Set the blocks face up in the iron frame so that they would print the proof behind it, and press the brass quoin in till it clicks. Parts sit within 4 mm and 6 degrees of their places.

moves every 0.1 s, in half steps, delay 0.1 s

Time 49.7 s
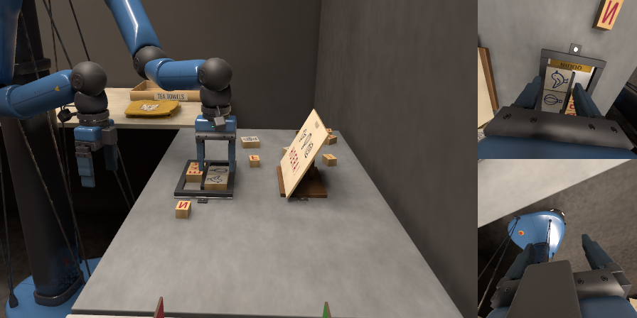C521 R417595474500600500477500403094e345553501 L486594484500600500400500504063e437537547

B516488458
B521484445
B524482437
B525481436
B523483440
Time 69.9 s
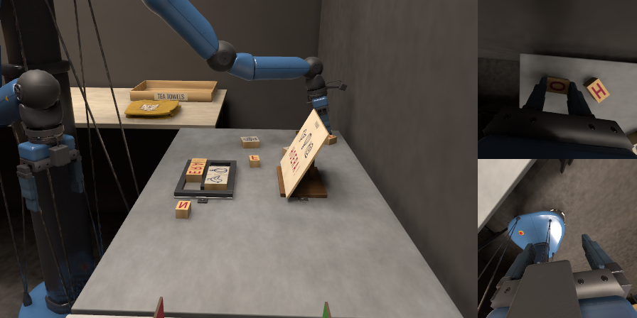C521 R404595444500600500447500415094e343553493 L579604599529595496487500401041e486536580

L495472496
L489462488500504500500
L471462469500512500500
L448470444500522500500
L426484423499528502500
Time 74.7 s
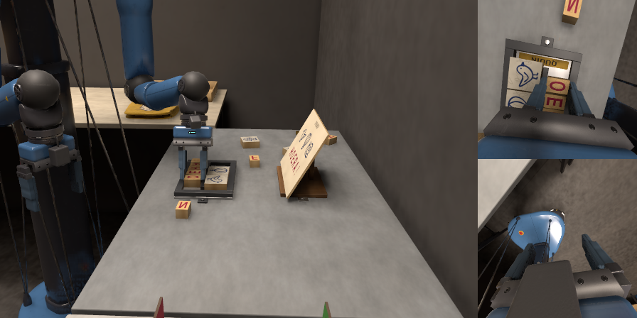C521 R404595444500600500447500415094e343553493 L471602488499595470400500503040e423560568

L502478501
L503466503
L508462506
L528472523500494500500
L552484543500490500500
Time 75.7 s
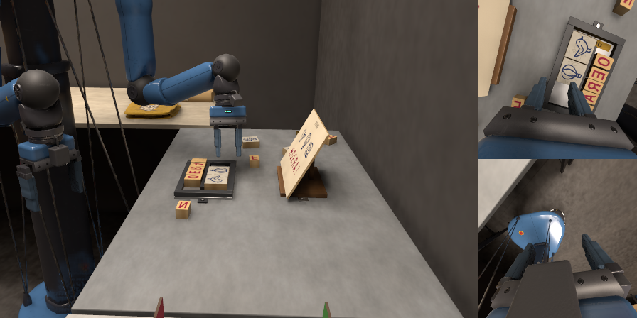C521 R404595444500600500447500415094e343553493 L493593507503595470401500488043e426560564

L607502588501478498500
L607502588501478498500
L608500586501480498500
L609500587501480498500
L609500587503478500500
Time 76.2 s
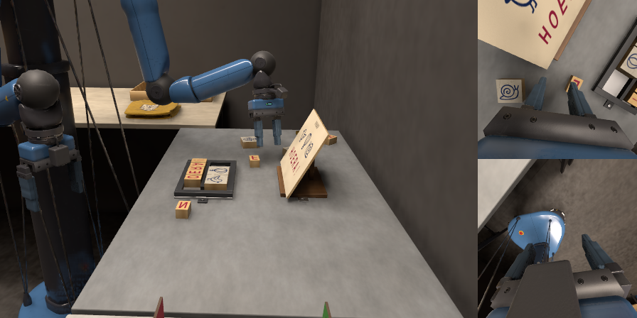C521 R404595444500600500447500415094e343553493 L525594533509595471405500468043e441559561

L608500586503478500500
L611498586501480498500
L611498586501480498500
L611498586501478498500
L608500586501478498500
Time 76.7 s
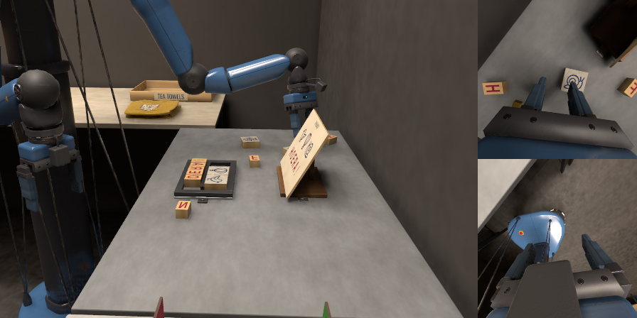C521 R404595444500600500447500415094e343553493 L554594557514596474413499450043e465551566

L603502582501480498500
L589506571501482498500
L572510554501486498500
L544510534501492498500
L521506515501496498500
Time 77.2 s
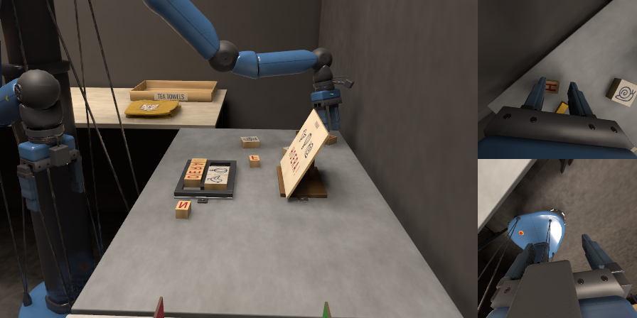C521 R404595444500600500447500415094e343553493 L578595576518596477422499437043e487535574

L509504505
hold
hold
hold
L494510508505496504514
L489518517508494506500
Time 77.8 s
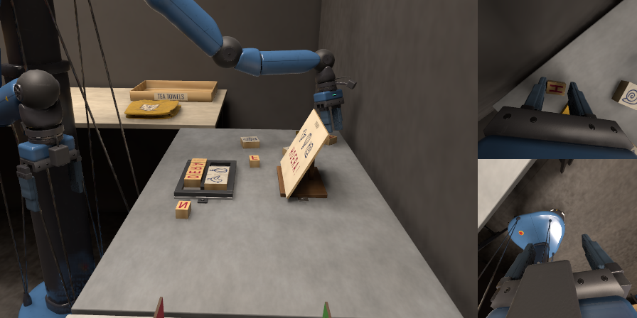C521 R404595444500600500447500415094e343553493 L580596577519596477423500436043e490532576

L491522514
L498522506502498501500
L499520502
L500516500
L500510500
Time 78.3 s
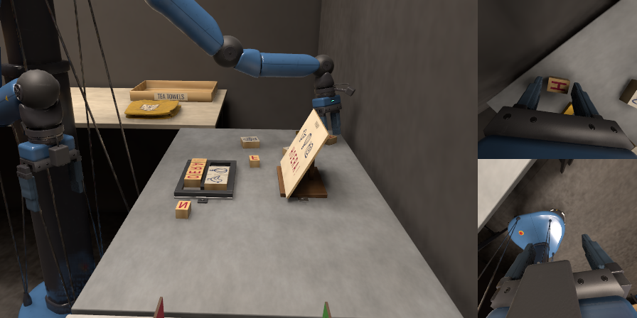C521 R404595444500600500447500415094e343553493 L578602580516597481425500434057e491532576

L500504500
hold
hold
L500500500500500500472
hold
hold
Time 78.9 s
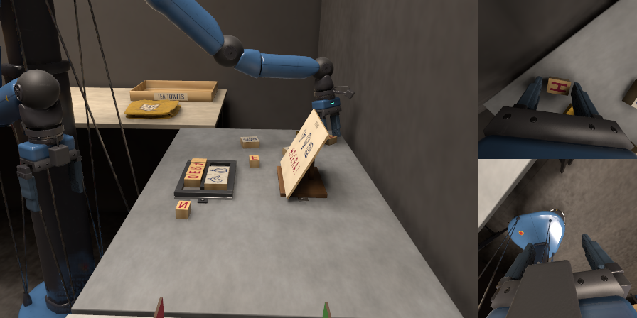C521 R404595444500600500447500415094e343553493 L578604580517597481425500434057e491532576

hold
hold
hold
L498492499
L498482499
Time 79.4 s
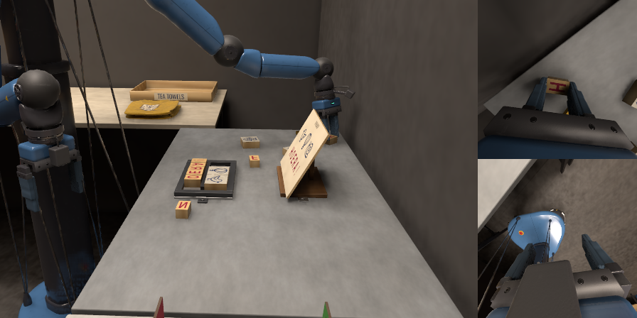C521 R404595444500600500447500415094e343553493 L578604580517597481425500434041e491531576

L495472496
L488462490500502500500
L466462472500508500500
L440472448500514500500
L415484427502516501500
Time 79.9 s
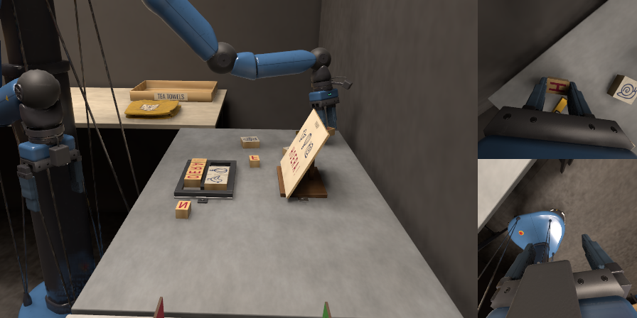C521 R404595444500600500447500415094e343553493 L573595575516597481423501437041e486537574

L401494416500518503500
L395500411499522502500
L393502409499522502500
L394502408500522503500
L396502406500522503500
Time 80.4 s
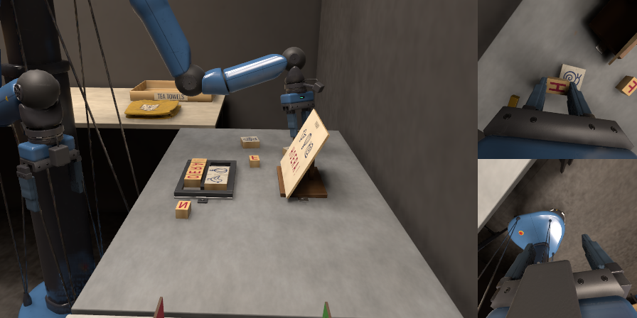C521 R404595444500600500447500415094e343553493 L546593552512597479412501452041e463552564

L396502406499520502500
L396502406499520502500
L396500406499522502500
L397500405499522502500
L398502403499522502500
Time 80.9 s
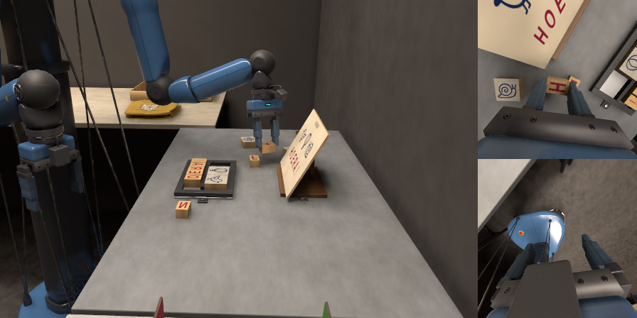C521 R404595444500600500447500415094e343553493 L521593529508597478405500468041e441559560

L400502405499520502500
L400502402497520500500
L400502402497522500500
L401500403499522502500
L404500403499520502500
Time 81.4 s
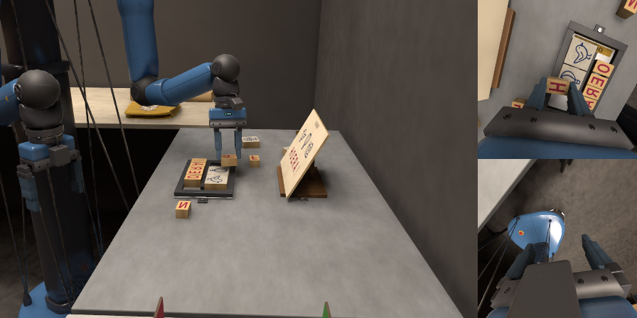C521 R404595444500600500447500415094e343553493 L491594501503597476401501489041e429560562

L413502410497518500500
L427502425497516500500
L449502445499512502500
L471502469
L486502486499502502500
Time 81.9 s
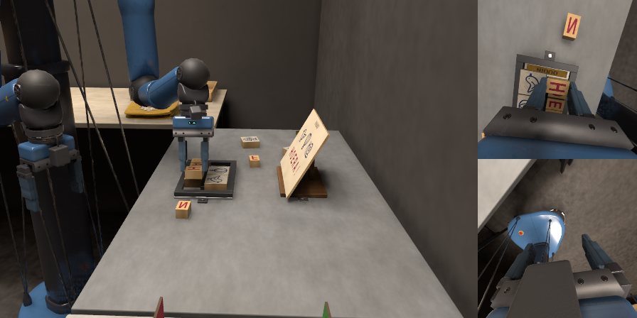C521 R404595444500600500447500415094e343553493 L472594481500597476400501503041e429560560

L495504493
L500506497
hold
L500502500
hold
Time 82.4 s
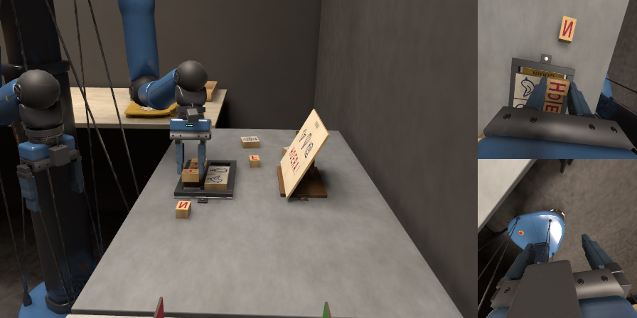C521 R404595444500600500447500415094e343553493 L471595480499597475400500503041e429560559

hold
hold
L502506501
L502514501
L499518502
L499518502
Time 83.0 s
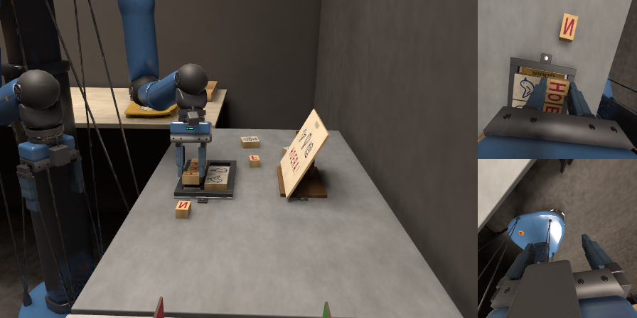C521 R404595444500600500447500415094e343553493 L471597480499597475400500503041e429560560

L500520500
L500520500
L500514500
L500508500
hold
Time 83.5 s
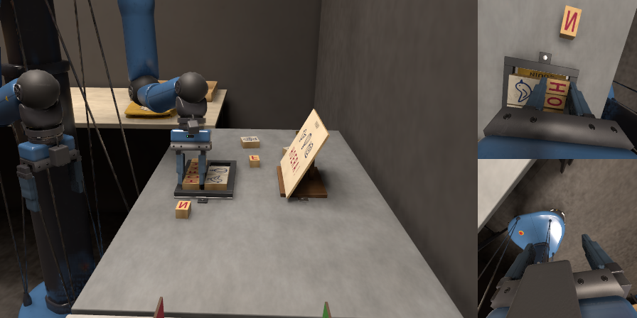C521 R404595444500600500447500415094e343553493 L471602480499597475400500503041e428560561

hold
hold
L500500500500502500510
L500500500500502500503
L500494500
L500484500
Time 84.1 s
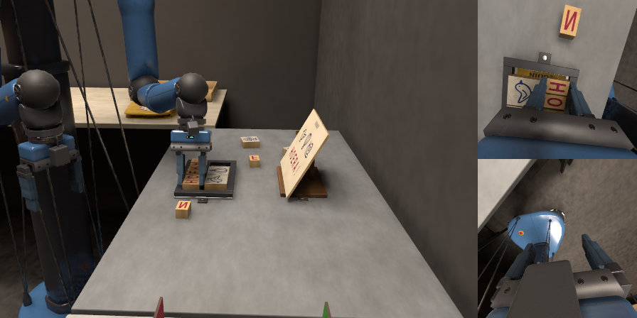C521 R404595444500600500447500415094e343553493 L471602480499597475400500504041e428560561

L500474500
L499468502
L500468500
L500474500
L500484500
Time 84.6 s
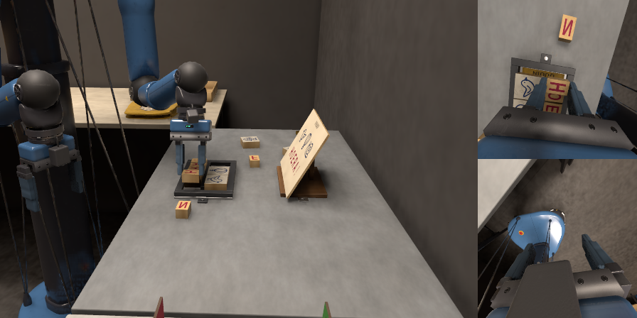C521 R404595444500600500447500415094e343553493 L471595480499597475400500504043e429560559

L500492500
hold
hold
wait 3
L509500505500502500527
L520502514503504500500
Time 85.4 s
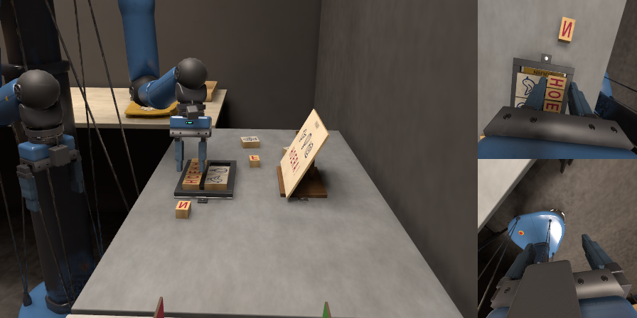C521 R404595444500600500447500415094e343553493 L471593481499597475400500504044e429560559

L543502536508512499500
L567502557517520498500
L576502581524526496500
L578502598525530495500
L571500605522532495500
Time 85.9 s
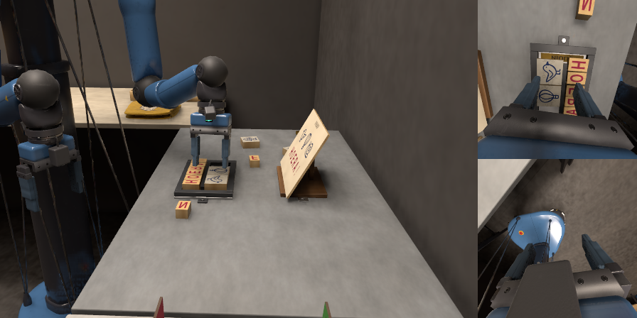C521 R404595444500600500447500415094e343553493 L484594493498599486402500518070e433559556

L567500607518534494500
L566500609514536493500
L566500609511536493500
L570498604509536495500
L576500599508538496500
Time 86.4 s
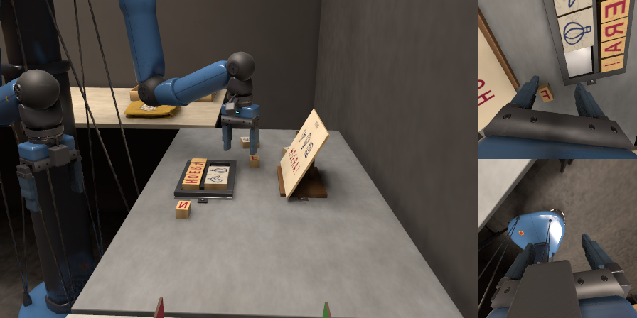C521 R404595444500600500447500415094e343553493 L503594522501600501412500548071e436559558

L585500588504540498500
L594500578500540500500
L602500558497540503500
L606502538496540505500
L597506518497536503500
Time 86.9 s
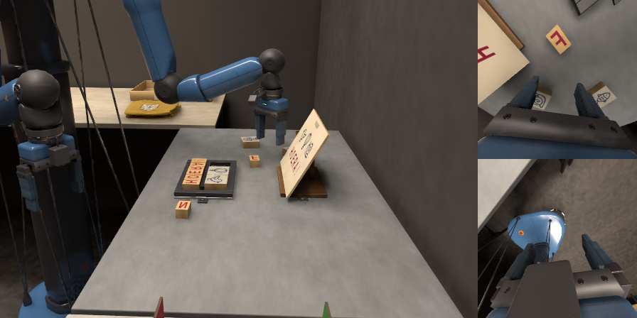C521 R404595444500600500447500415094e343553493 L526594544501600501436500577071e450557558

L580510504499530502500
L551510498498520499500
L525508498500508497500
L508506499
L501502498501502498500
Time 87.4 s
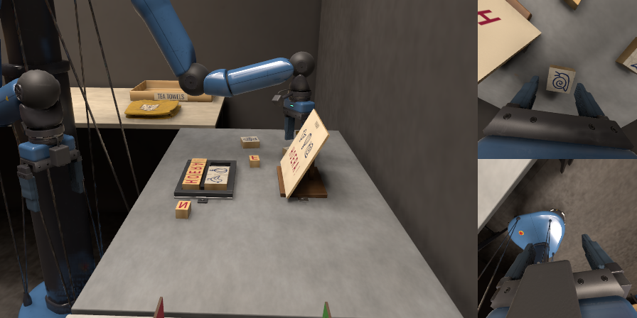C521 R404595444500600500447500415094e343553493 L544596546499600499455500589071e467550558

hold
hold
hold
L495508506
L491516511
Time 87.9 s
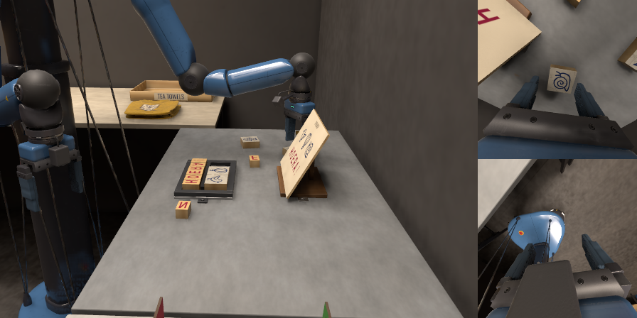C521 R404595444500600500447500415094e343553493 L545597546500600500456500590071e466550557

L492520509
L496522505
L500520500
L501516498
L500510500
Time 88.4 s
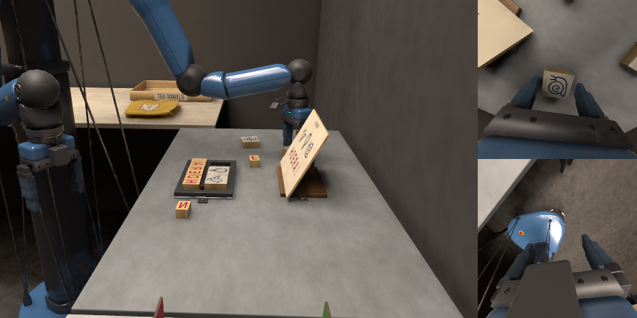C521 R404595444500600500447500415094e343553493 L543602548500600500456500590071e465551558

hold
L500500500
hold
hold
L500500500500500500472
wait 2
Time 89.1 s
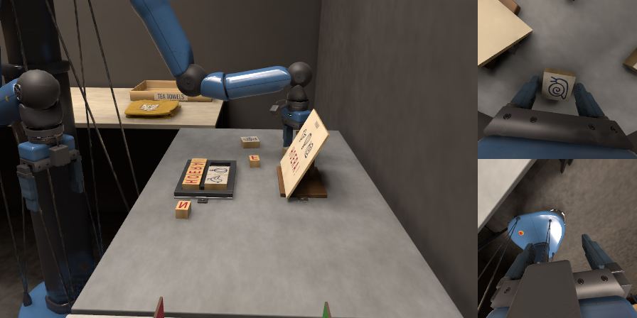C521 R404595444500600500447500415094e343553493 L543604548500600500456500590071e464551558

hold
hold
hold
L500494500
L500484500
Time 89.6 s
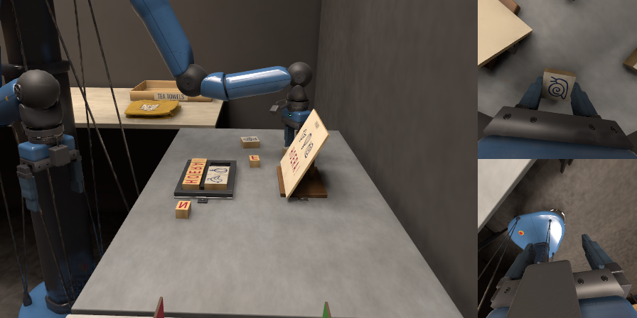C521 R404595444500600500447500415094e343553493 L543604548500600500456500590054e464551558

L494470498498498499500
L485460496500494500500
L462460487500482500500
L430470471500466500500
L406484456500454500500
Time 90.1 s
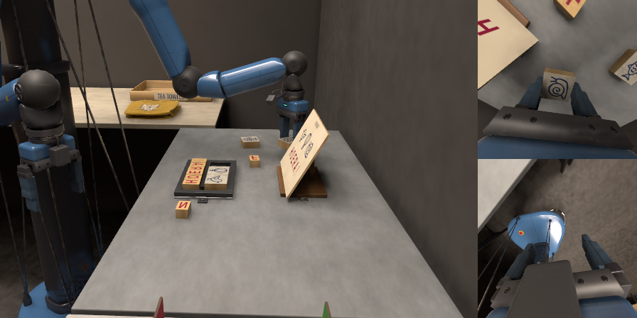C521 R404595444500600500447500415094e343553493 L537595545501600500447501585054e462553558

L394492444499446502500
L389498437499440502500
L393502432499440502500
L395502429500440503500
L396502428499440502500
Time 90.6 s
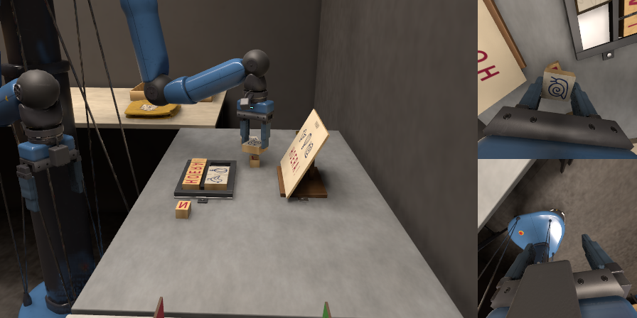C521 R404595444500600500447500415094e343553493 L509594529501600500411501546054e440559558

L406502435499444502500
L420502447499452502500
L442502463499466502500
L468502479499482502500
L488504490499492502500
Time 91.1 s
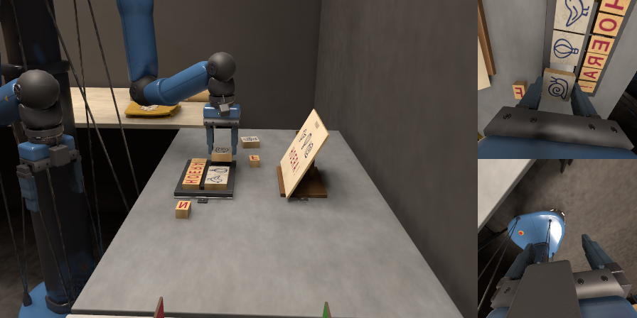C521 R404595444500600500447500415094e343553493 L488594515501600500400500506054e428560562

L495506496
L498506499
L500504500
hold
hold
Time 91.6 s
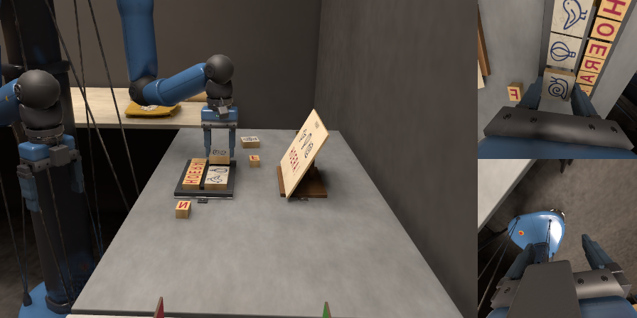C521 R404595444500600500447500415094e343553493 L487595514500600500400500504054e428560562

hold
L501508498
L501514498
L498518499
L498518499
L500520500
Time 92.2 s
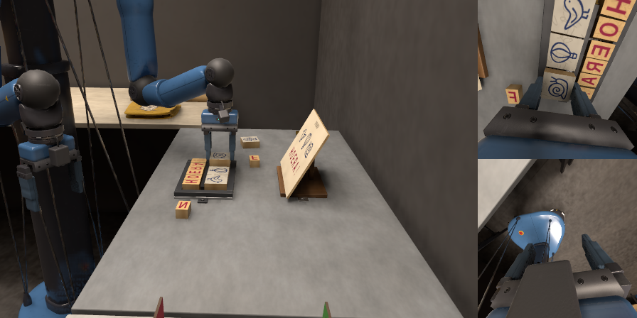C521 R404595444500600500447500415094e343553493 L487598514500600500400500504054e427560563

L500518500
L500514500
L500508500
L502504501
hold
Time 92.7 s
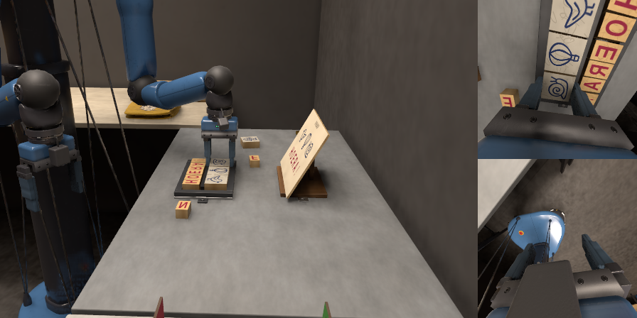C521 R404595444500600500447500415094e343553493 L487602514500600500400500504054e426560563

L500500500501500498500
hold
hold
L500500500500500500510
L500500500500500500503
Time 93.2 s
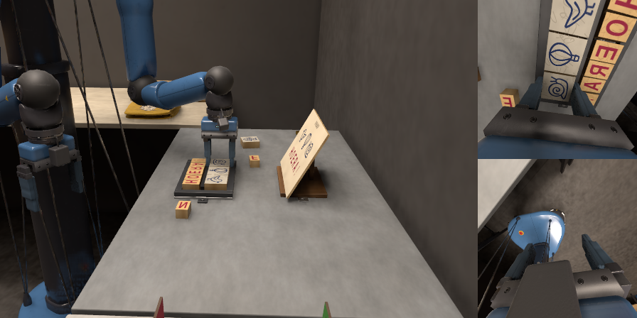C521 R404595444500600500447500415094e343553493 L487602514500600500400500504054e426560563

hold
L500490500
L496478502
L499466502
L505462507500504500500
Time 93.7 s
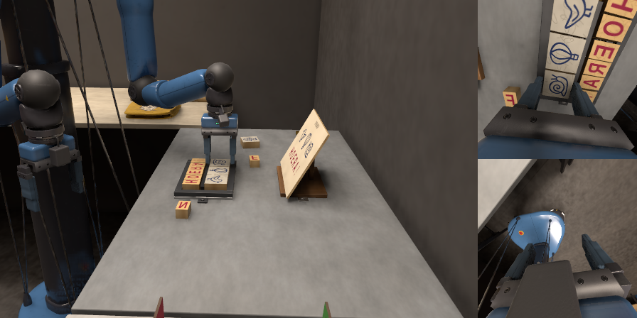C521 R404595444500600500447500415094e343553493 L487599514500600500400500504057e427560563

L524472528500512500500
L545484550500522500500
L564494571500532500500
L578498588502540501500
L583500597503544500500
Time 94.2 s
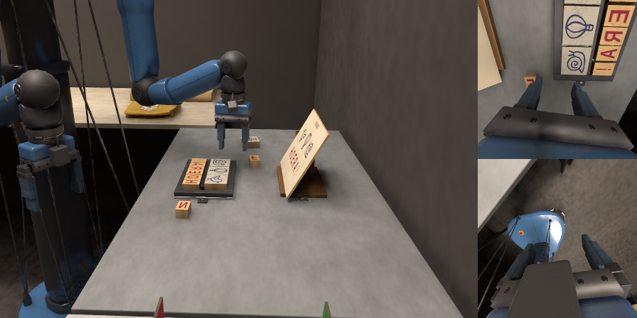C521 R404595444500600500447500415094e343553493 L498594526500600499403500523057e430560562

L585500598501544498500
L586500600501544498500
L588500598501546498500
L586500597501546498500
L588498598501544498500
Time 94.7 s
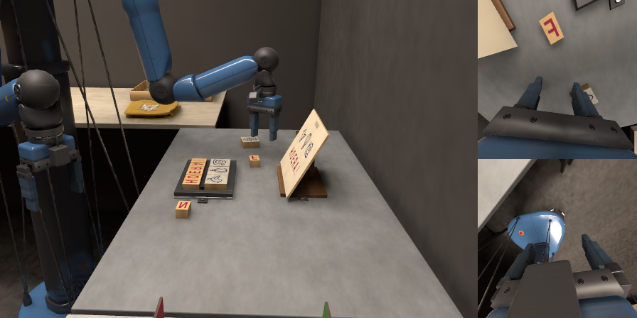C521 R404595444500600500447500415094e343553493 L521594553500600499421500561057e443558561

L586498600501544498500
L586500600501546498500
L586502597501544498500
L584502593501542498500
L572506580503536500500
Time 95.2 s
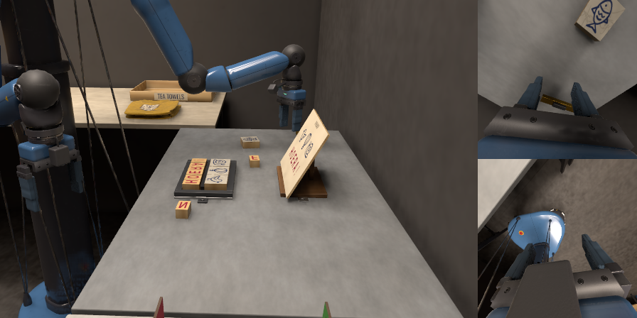C521 R404595444500600500447500415094e343553493 L542594577500600499449501586057e465551568

L557510563503530500500
L535510539501520498500
L516508518
L506506505501504498500
hold
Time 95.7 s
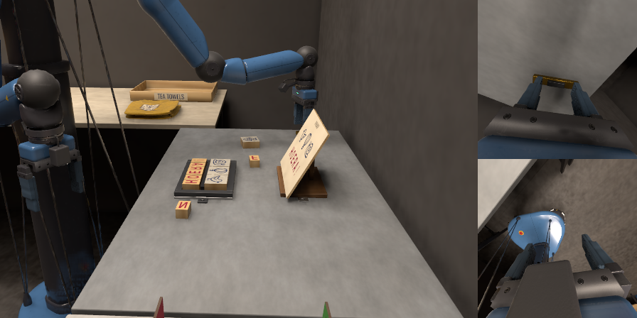C521 R404595444500600500447500415094e343553493 L555597592500600500470500595057e477543575

L501502498500500500500
hold
hold
hold
L504506498500498500500
L508514499
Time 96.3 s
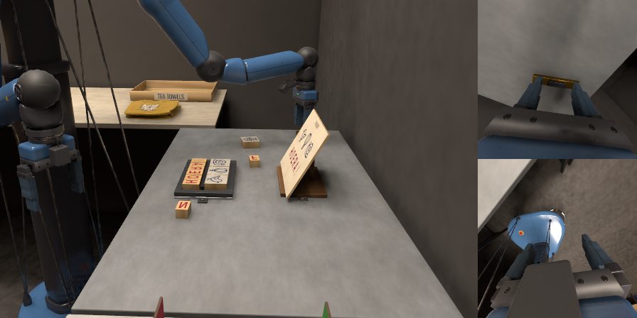C521 R404595444500600500447500415094e343553493 L556597592500600500471500596057e478543575

L507520501500498500500
L503520500
L500520500
L500516500
L500510500
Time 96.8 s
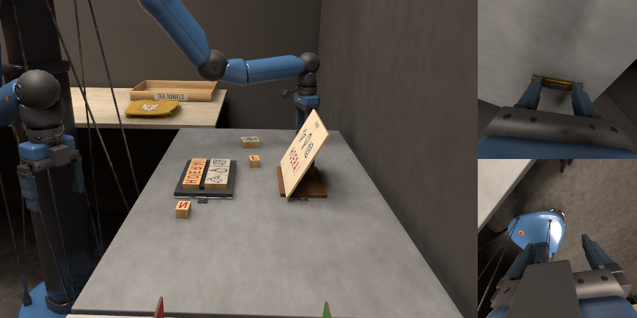C521 R404595444500600500447500415094e343553493 L557602592500600500469500595057e479542575

L500504500
hold
hold
hold
L500500500500500500470
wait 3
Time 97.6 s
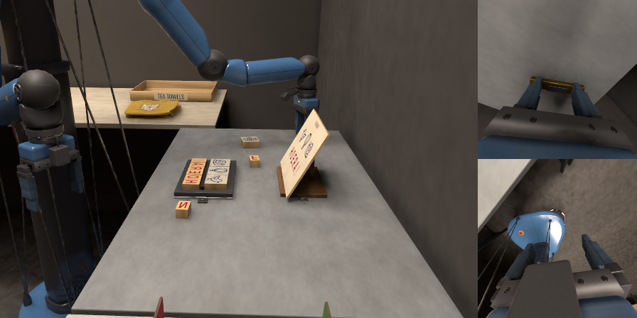C521 R404595444500600500447500415094e343553493 L557604592500600500469500595057e479542575

hold
hold
hold
hold
L500492500
L498482499
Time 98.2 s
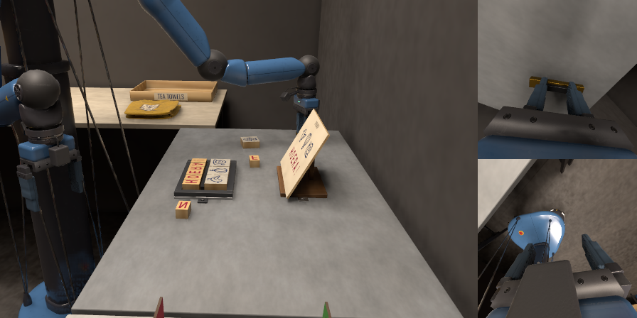C521 R404595444500600500447500415094e343553493 L557604592500600500469500595039e479542575

L497470495500498500500
L492460488500496500500
L477460465500490500500
L455470435500480500500
L437482409500474500500
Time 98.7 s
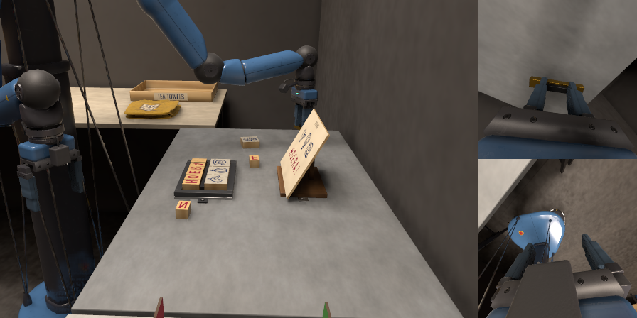C521 R404595444500600500447500415094e343553493 L555596588500600500466500594039e476544573

L425492396500470500500
L420498393499468502500
L418500391499466502500
L418500391499466502500
L418502391499466502500
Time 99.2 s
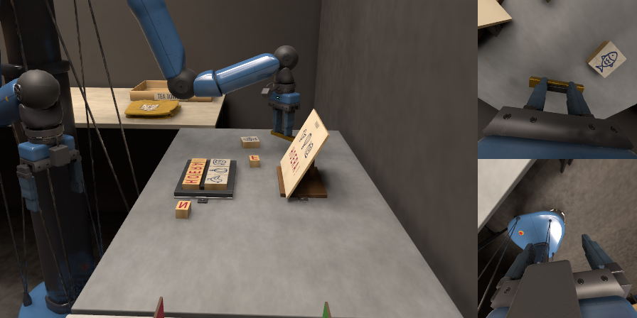C521 R404595444500600500447500415094e343553493 L533594558501600501438500579039e457555563

L418500391499466502500
L418500389499468502500
L420500390500468500500
L423500390498466499500
L424500388497466500500
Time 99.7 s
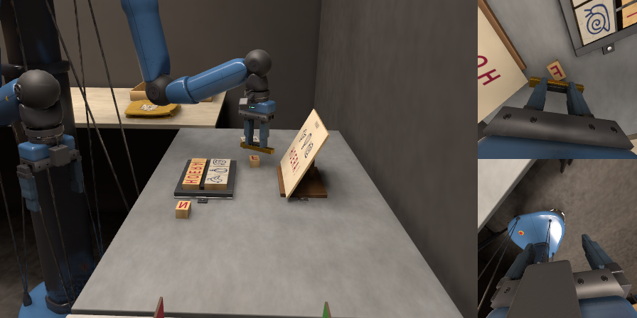C521 R404595444500600500447500415094e343553493 L511594528501600501417500556039e441559558

L425502386499466502500
L426500385499466502500
L430500383499468502500
L435500381499468502500
L439500379497466500500
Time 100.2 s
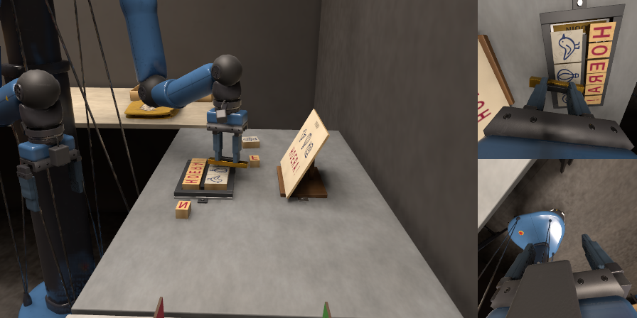C521 R404595444500600500447500415094e343553493 L491594498500600501404500527039e437559553

L447500389498470499500
L457502405500476500500
L471502432499482502500
L486500460499490502500
L496502483
